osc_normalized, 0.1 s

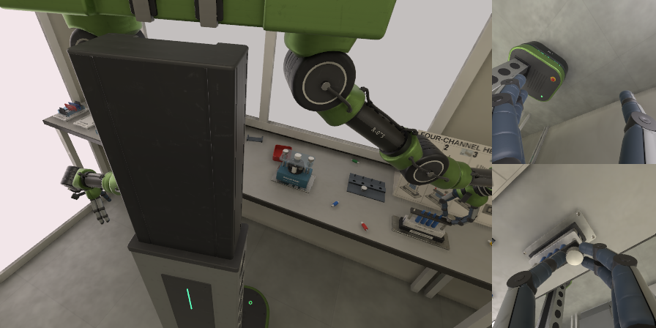R 276 -799 972, 0 0 -100, -70 -72 0, 18, tips 0 -19 146, 12 16 147, -12 17 147. L 195 548 765, -4 -24 -97, 87 47 -15, 126, tips 0 75 145, 12 -74 147, -12 -74 147. Base. Camera -453 -177 1663, 77 13 -63, 19 -98 4

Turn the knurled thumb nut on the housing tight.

[0.000, 0.000, 0.000, -0.004, 0.006, -0.290, 0.99, 0.000, 0.029, -0.014, 0.000, -0.024, -0.008, 0.000, -0.023, -0.008, 0.000, 0.000, 0.000, 0.000, 0.000, 0.000, -1.00, 0.000, 0.000, 0.000, 0.000, 0.000, 0.000, 0.000, 0.000, 0.000, 0.000, 0.000, 0.000]
